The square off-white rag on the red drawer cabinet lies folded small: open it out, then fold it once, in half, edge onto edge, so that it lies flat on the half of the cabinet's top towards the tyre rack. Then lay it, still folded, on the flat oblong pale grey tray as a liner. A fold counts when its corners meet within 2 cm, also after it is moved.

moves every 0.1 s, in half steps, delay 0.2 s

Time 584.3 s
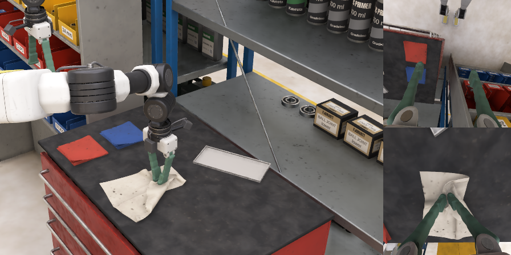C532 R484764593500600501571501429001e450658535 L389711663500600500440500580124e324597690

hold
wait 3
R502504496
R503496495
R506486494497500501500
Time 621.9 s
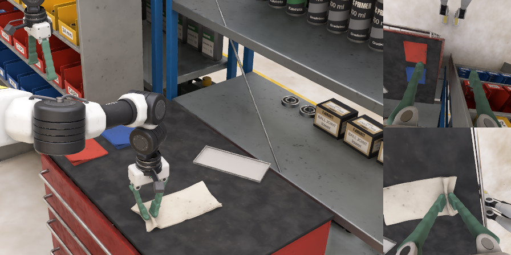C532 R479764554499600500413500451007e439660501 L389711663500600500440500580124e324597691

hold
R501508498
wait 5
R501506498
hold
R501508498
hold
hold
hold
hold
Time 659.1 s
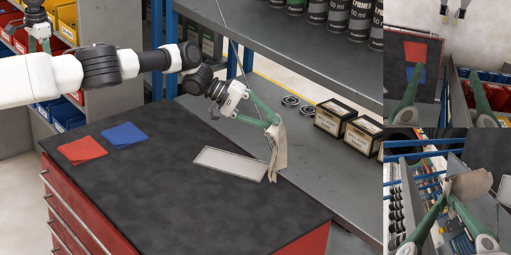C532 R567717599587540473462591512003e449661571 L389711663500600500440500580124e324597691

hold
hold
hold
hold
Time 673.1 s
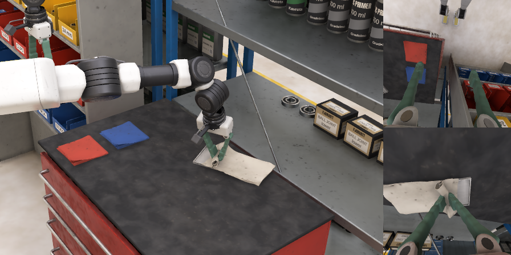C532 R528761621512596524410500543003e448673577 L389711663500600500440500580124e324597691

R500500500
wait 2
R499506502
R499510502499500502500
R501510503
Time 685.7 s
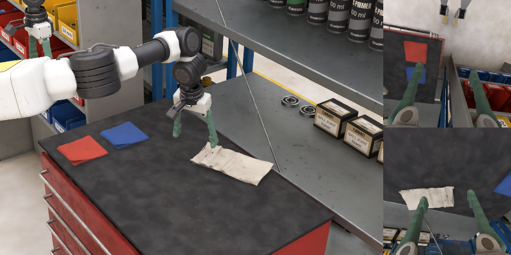C532 R506735609508599515410500543121e450649546 L389711663500600500440500580124e324597691

R439456465489500508500e484444475
R453466473492500507500e486464483
R469480481494500506500e490476493
R486488492496500503500e493482501
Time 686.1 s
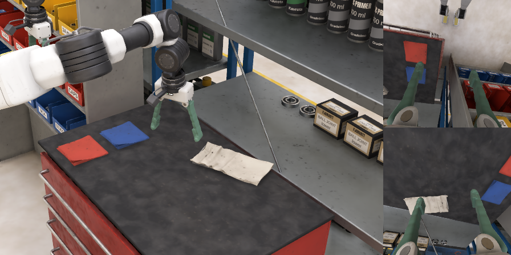C532 R494726601504600508410500543124e446638539 L389711663500600500440500580124e324597691

hold
hold
hold
hold
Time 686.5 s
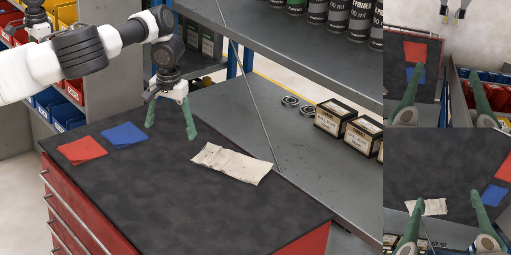C532 R492725601503600506410500543124e445636539 L389711663500600500440500580124e324597691

hold
hold
hold
R500500500
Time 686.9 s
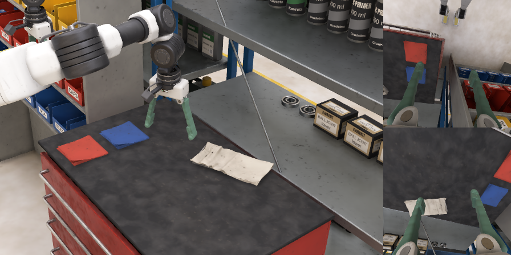C532 R492725600503600506410500543124e445636539 L389711663500600500440500580124e324597691

hold
hold
hold
hold
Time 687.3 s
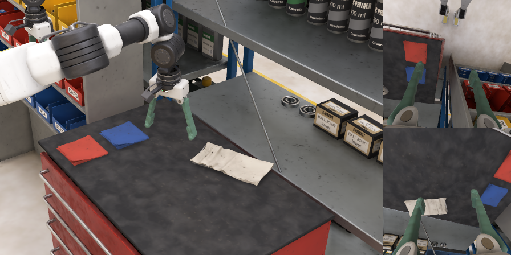C532 R492725600503600506410500543124e445636539 L389711663500600500440500580124e324597691

hold
hold
hold
hold
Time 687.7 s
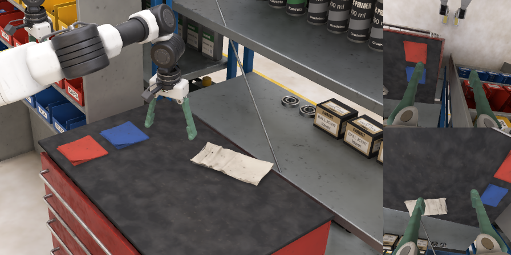C532 R492725600503600506410500543124e445636539 L389711663500600500440500580124e324597691

done
